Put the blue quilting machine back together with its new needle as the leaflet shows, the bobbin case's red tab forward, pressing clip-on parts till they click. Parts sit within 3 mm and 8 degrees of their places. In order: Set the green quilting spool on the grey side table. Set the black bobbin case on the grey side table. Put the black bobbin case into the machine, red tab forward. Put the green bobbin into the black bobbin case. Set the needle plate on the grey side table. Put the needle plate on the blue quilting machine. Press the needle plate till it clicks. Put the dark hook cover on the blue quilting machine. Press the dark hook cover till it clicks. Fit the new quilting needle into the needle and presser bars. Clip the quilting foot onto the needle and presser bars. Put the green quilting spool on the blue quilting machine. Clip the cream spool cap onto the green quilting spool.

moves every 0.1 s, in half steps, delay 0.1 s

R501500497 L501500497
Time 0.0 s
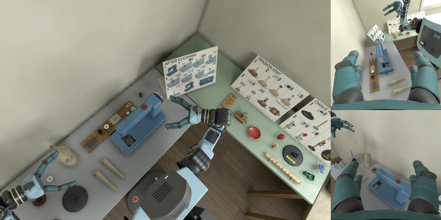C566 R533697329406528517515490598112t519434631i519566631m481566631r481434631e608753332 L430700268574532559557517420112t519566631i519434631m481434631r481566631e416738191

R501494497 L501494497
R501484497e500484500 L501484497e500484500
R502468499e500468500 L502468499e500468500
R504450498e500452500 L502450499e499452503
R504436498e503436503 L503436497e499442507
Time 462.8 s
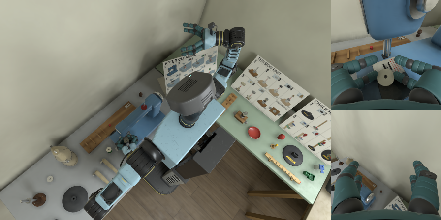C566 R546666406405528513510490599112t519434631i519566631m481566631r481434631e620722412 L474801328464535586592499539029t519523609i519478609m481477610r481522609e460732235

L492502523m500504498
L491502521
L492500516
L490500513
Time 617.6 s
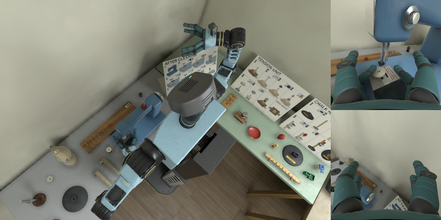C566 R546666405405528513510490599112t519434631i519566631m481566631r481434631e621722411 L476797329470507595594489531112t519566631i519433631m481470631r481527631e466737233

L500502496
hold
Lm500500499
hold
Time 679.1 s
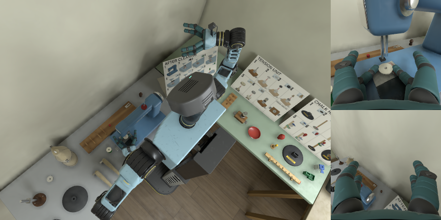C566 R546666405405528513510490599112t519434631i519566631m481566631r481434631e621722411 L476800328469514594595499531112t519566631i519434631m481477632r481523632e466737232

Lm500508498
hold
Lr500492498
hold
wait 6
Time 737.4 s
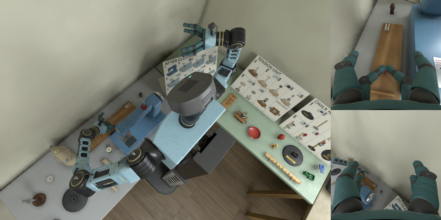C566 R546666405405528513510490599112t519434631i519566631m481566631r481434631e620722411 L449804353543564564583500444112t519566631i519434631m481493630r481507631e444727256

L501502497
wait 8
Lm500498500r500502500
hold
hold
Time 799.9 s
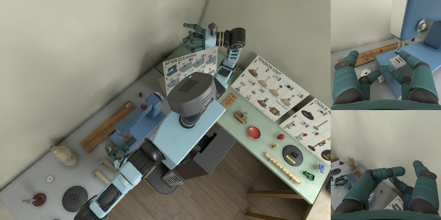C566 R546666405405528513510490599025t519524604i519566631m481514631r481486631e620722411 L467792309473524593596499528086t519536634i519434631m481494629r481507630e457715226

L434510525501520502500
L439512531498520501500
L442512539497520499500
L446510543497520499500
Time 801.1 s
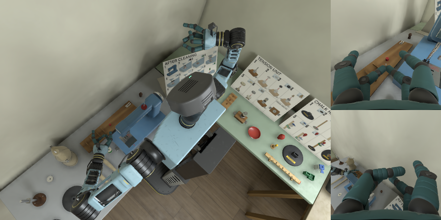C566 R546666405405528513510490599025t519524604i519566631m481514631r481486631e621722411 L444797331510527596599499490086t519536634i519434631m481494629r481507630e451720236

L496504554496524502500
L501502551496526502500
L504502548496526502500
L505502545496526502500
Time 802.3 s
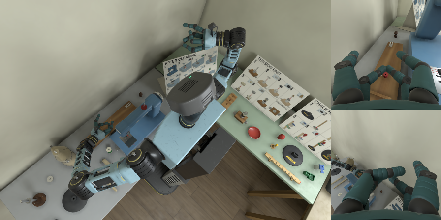C566 R546666405405528513510490599025t519524604i519566631m481514631r481486631e621722411 L447798350544531584589500454080t519530631i519434631m481495629r481506630e444726256

L506508510
L504516505
L503520501500502500500
L501522497
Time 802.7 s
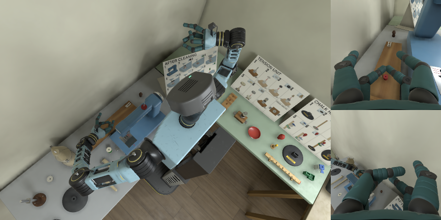C566 R546666405405528513510490599025t519524604i519566631m481514631r481486631e621722411 L448801352547531582587499451080t519530631i519434631m481495629r481506630e444727259

L501518497
L501514497
L501510497
L502506499
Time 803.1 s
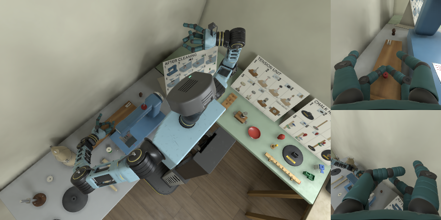C566 R546666405405528513510490599025t519524604i519566631m481514631r481486631e621722411 L448803352547531582587499450080t519530631i519434631m481495629r481506630e444729260

hold
hold
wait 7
L498476494
L496452491
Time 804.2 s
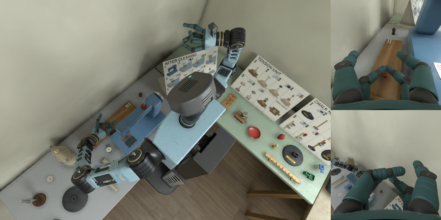C566 R546666405405528513510490599025t519524604i519566631m481514631r481486631e620722411 L448804352547531582587499450080t519530631i519434631m481495629r481506630e444729260

L495430489
L495422487
L497420486
L495424489
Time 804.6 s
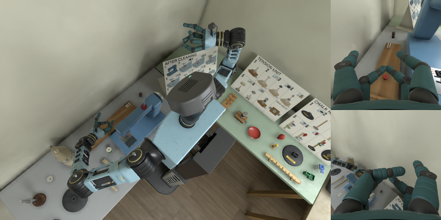C566 R546666405405528512510490599025t519524604i519566631m481514631r481486631e620722411 L447795350547532582587500451080t519530631i519434631m481495629r481506630e443723255

L497444493
hold
hold
hold
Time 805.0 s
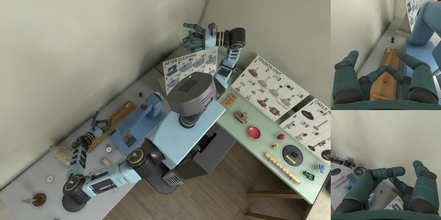C566 R546666405405528513510490599025t519524604i519566631m481514631r481486631e620722411 L447786349547532582587499451080t519530631i519434631m481495629r481506630e442717250

hold
hold
Lt500502500m500504498r500496498
Lt500511502m500488505r500512504
Lt500523502m500463507r500536507
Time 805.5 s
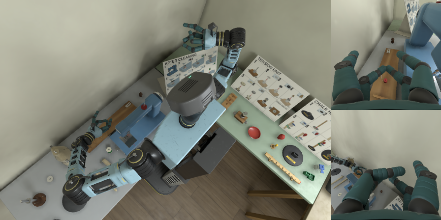C566 R546666405405528513510490599025t519524604i519566631m481514631r481486631e621722411 L447785349547531582587499450083t519533632i519434631m481493630r481508630e442717250

Lt500530500m500446503r500554503
Lt500526498m500449498r500550498
Lm500467495
hold
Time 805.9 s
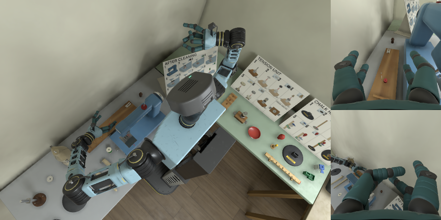C566 R546666405405528513510490599025t519524604i519566631m481514631r481486631e620722411 L447785349547531582587499450112t519564632i519434631m481440633r481560633e442717250

hold
hold
L496506500496490502500t500488499i500512500m500511499r500489499
L489514500493480505500t500488500
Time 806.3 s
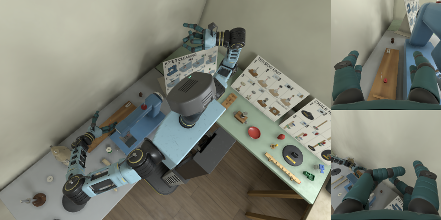C566 R546666405405528513510490599025t519524604i519566631m481514631r481486631e620722411 L446785349547532583587499451112t519564632i519436631m481436632r481564632e442717250

L482522503488468507500t500489500i500512500m500511500r500489500
L476526503483462507500t500489500i500511500m500511500r500489500
L472526505481456506500t500489498i500511499m500512498r500489499
L471524508479456506500t500489495i500511495m500511496r500489497
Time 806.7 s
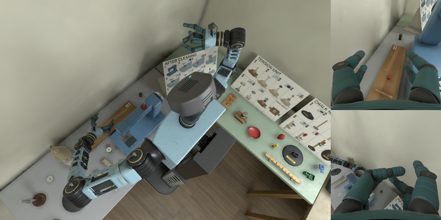C566 R546666405405528513510490599025t519524604i519566631m481514631r481486631e620722411 L442789350529540587595499468080t519547631i519451631m481451631r481549631e443717247

L473524507476454505500t500487486i500511488m500512488r500489489
L473520507474454506500t500484482i500517482m500517482r500483482
L474518506473456502500i500515484r500485483
L476516505473456502500t500500499i500504499m500504499r500496499
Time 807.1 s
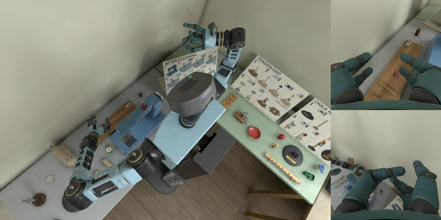C566 R546666405405528513510490599025t519524604i519566631m481514631r481486631e621722411 L438793352509550586599499490050t519532616i519466619m481466619r481535620e444717246

L477512507472458501500t500491497i500515494m500514494r500486494
L479512506471456499500t500496498i500504498m500504498r500496498
L481508506471458497500t500487492i500516490m500516490r500483490
L484508504470458495500t500486490i500520485m500520485r500479485
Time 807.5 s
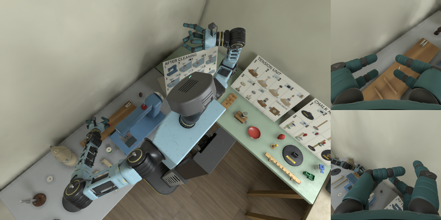C566 R546666405405528513510490599025t519524604i519566631m481514631r481486631e621722411 L433796353490563577599499514031t519524612i519477613m481477614r481524614e443718247

L489506505469460493500t500501499i500500497m500500497r500499497
L493506503468458491500t500509503i500488503m500488503r500512502
L497506503469460489500t500512505r500517506
L500504504471460486500
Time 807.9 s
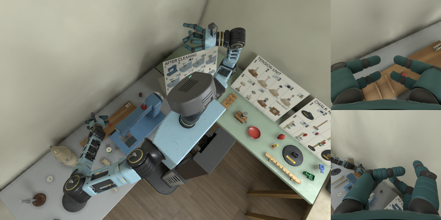C566 R546666405405528513510490599025t519524604i519566631m481514631r481486631e621722411 L431797353477575562593499536028t519524610i519480609m481479609r481520610e442718252

L503506503470460484500
L506506504472460483500
L511508506472460483500
L516510507473460481500
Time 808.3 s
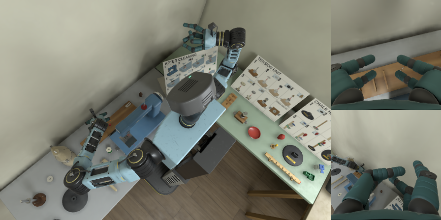C566 R546666405405528513510490599025t519524604i519566631m481514631r481486631e621722411 L431799354472587541582499558038t519527612i519473612m481473612r481527612e440721261

L518514508474462478500
L520516507476462477500
L521520509476462477500
L523522510477460475500
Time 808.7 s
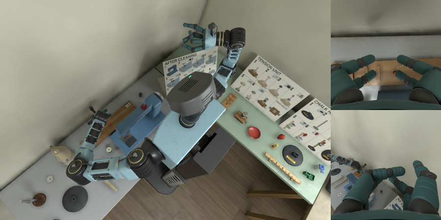C566 R546666405405528513510490599025t519524604i519566631m481514631r481486631e621722411 L434801354476594525569499572038t519527612i519473612m481473612r481527612e440723268

L527524513479460474500
L527528513481462473500
L529530514482464473500
L528532515485466474500
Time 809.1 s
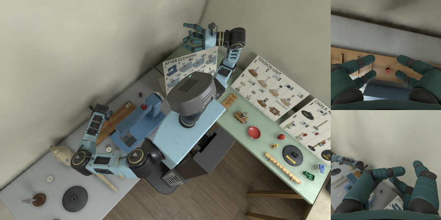C566 R546666405405528513510490599025t519524604i519566631m481514631r481486631e621722411 L438806356486599509552500585038t519527612i519473612m481473612r481527612e442727278

L525528514488468477500
L520524511492474480500
L514516507
hold
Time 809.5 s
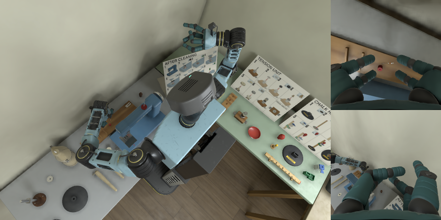C566 R546666405405528513510490599025t519524604i519566631m481514631r481486631e621722411 L442810359498600501537500593038t519527612i519473612m481473612r481527612e444730285

hold
L501500497500498500500
hold
hold
hold
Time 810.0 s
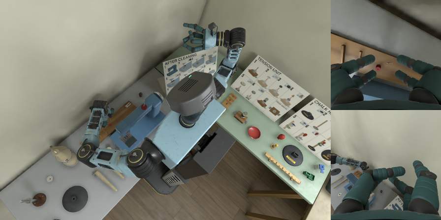C566 R546666405405528513510490599025t519524604i519566631m481514631r481486631e620722411 L443811359500600500535500594038t519527612i519473612m481473612r481527612e445731286

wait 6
L501510497
L498520496
L498530496
L498534494
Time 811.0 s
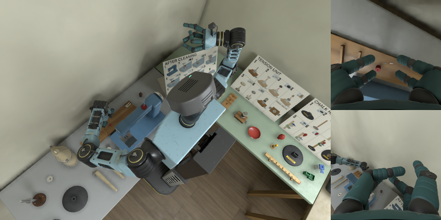C566 R546666405405528513510490599025t519524604i519566631m481514631r481486631e620722411 L443812359500600500535500594038t519527612i519473612m481473612r481527612e446732287

L500528496
L500522496
L501514497
L499512498
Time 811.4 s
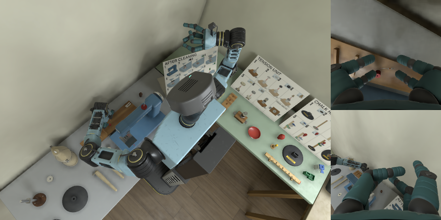C566 R546666405405528513510490599025t519524604i519566631m481514631r481486631e621722411 L442818359500600500535500594038t519527612i519473612m481473612r481527612e447734288

hold
hold
hold
L501500497
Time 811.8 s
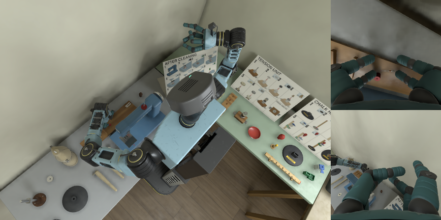C566 R546666405405528513510490599025t519524604i519566631m481514631r481486631e621722411 L442819359500600500535500594038t519527612i519473612m481473612r481527612e448734288

hold
hold
hold
hold
L500498496
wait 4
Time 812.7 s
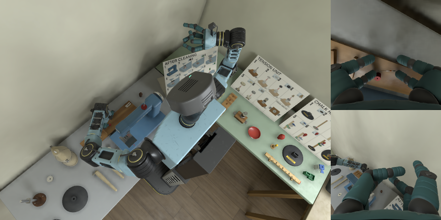C566 R546666405405528513510490599025t519524604i519566631m481514631r481486631e620722411 L442819358500600500535500594038t519527612i519473612m481473612r481527612e448734288

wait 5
L499500498
L499502498
L499504498
hold
hold
hold
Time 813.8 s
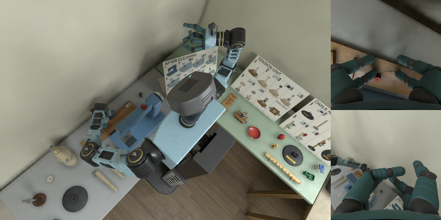C566 R546666405405528513510490599025t519524604i519566631m481514631r481486631e620722411 L442819358500600500535500594038t519527612i519473612m481473612r481527612e448734288

hold
hold
hold
hold
hold
L501502497
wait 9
L500500496
L500500494
hold
L497500493
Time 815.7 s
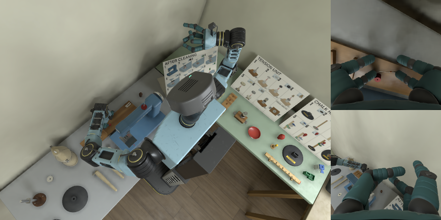C566 R546666405405528513510490599025t519524604i519566631m481514631r481486631e620722411 L442819358500600500535500594038t519527612i519473612m481473612r481527612e448734288

L496500491
L496500491
L498500490
L499500492
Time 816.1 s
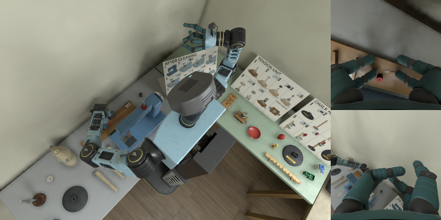C566 R546666405405528513510490599025t519524604i519566631m481514631r481486631e621722411 L442819357500600500535500594038t519527612i519473612m481473612r481527612e447734287

L499500492
hold
Lr500501501
hold
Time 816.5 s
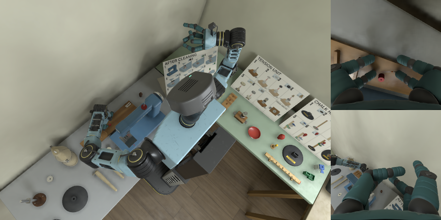C566 R546666405405528513510490599025t519524604i519566631m481514631r481486631e621722411 L441819356500600500535500594038t519527612i519473612m481473612r481527612e447734286

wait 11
Lr500499500
Lr500499500
L500502494r500499500
Lr500499500
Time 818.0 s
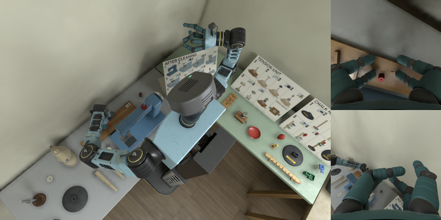C566 R546666405405528513510490599025t519524604i519566631m481514631r481486631e620722411 L441819356500600500535500594038t519527612i519473612m481473612r481528612e447734286

L498502490r500499500
L496500491r500499500
L496500491r500499500
L496500491r500499500
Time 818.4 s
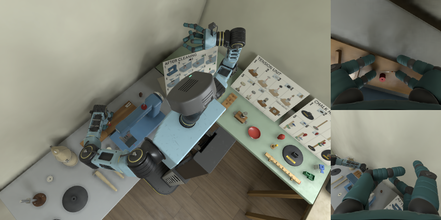C566 R546666405405528513510490599025t519524604i519566631m481514631r481486631e620722411 L441819355500600500535500594038t519527612i519473612m481473612r481528612e447734285

Lr500499500
Lr500499500
L500502496r500499500
Lr500499500
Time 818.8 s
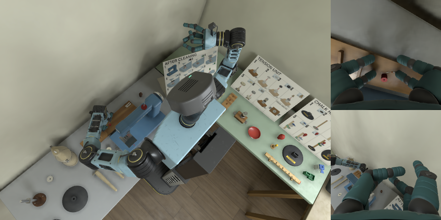C566 R546666405405528512510490599025t519524604i519566631m481514631r481486631e620722411 L441819355500600500535500594038t519527612i519473612m481473612r481528612e447734285

Lr500499500
Lr500500501
Lr500500501
Lr500500501
Lr500499500
Lr500499500
L500500496500500500500r500499500
Lr500499500
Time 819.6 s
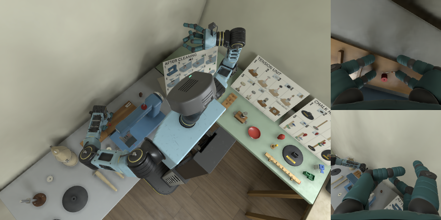C566 R546666405405528512510490599025t519524604i519566631m481514631r481486631e620722411 L441819355500600500534500594038t519527612i519473612m481473612r481528612e447734284

Lr500499500
Lr500499500
Lr500499500
Lr500499500
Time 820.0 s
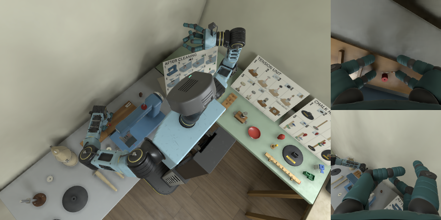C566 R546666405405528513510490599025t519524604i519566631m481514631r481486631e621722411 L441819355500600500534500594038t519527612i519473612m481473612r481528612e447734284

L500500500r500499500
Lr500499500
L501498502500498500500r500500501
L503496501500492500500r500501500e497496503
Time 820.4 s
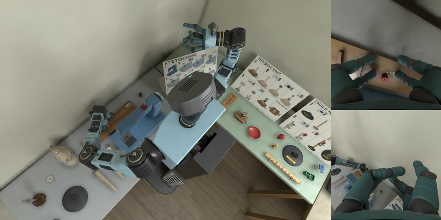C566 R546666405405528513510490599025t519524604i519566631m481514631r481486631e621722411 L441819355500600500534500594038t519527612i519473612m481473612r481527612e447734284

L504496500500486500500r500501500e497496503
L506498498500480500500
L506500498500480500500
hold
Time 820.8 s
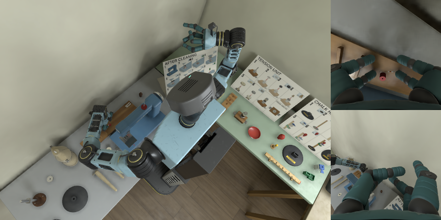C566 R546666405405528512510490599025t519524604i519566631m481514631r481486631e621722411 L441819355500600500527500596038t519527612i519473612m481473612r481528612e446734285

L503502497500492500500
L501502497
hold
hold
